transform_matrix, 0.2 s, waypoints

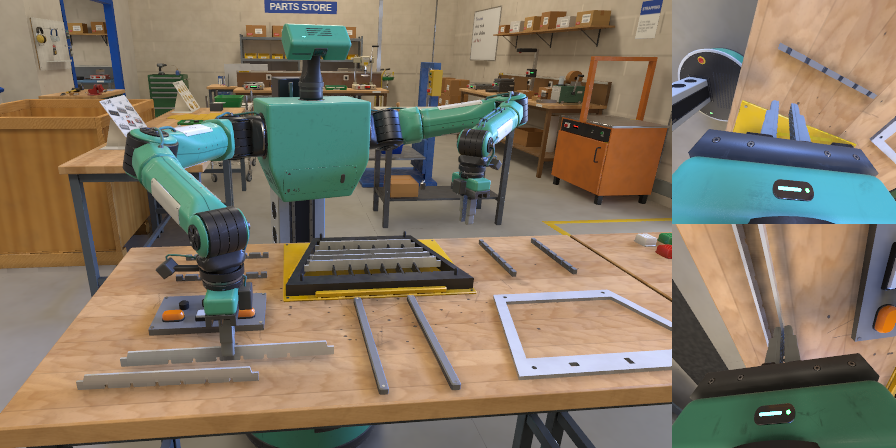R 764 -380 42, 0 0 -100, -97 25 0, 3. L 451 320 88, 0 0 -100, 100 0 0, 16. Base. Camera 1454 -451 509, -88 34 -34, 35 94 1
right matrix: -0.248 -0.969 0.003 0.764 -0.969 0.248 -0.002 -0.380 0.001 -0.004 -1.000 0.042; gripper: 0.003
left matrix: 0.002 1.000 0.000 0.451 1.000 -0.002 0.002 0.320 0.002 0.000 -1.000 0.088; gripper: 0.016
base: 0.000 0.000 0.000

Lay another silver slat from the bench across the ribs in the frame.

right matrix: -0.249 -0.968 0.004 0.755 -0.968 0.249 -0.002 -0.365 0.001 -0.004 -1.000 0.078; gripper: 0.000
left matrix: 0.002 1.000 0.001 0.450 1.000 -0.002 0.002 0.320 0.002 0.001 -1.000 0.088
